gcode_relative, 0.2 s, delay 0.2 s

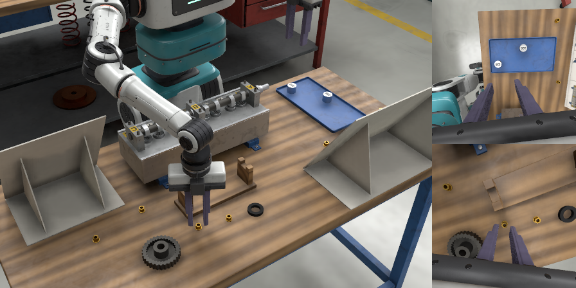R 594 -364 39, 1 0 -100, 57 82 0, 26. L 320 240 226, 0 0 -100, 100 1 0, 50. Base. Camera 1321 -900 995, -61 49 -62, 63 78 0

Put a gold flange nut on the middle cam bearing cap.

T1 G91 G1 X-2.2 Y0.8 Z-9.9 A0.3 B0.4 C-6.9 S25.8
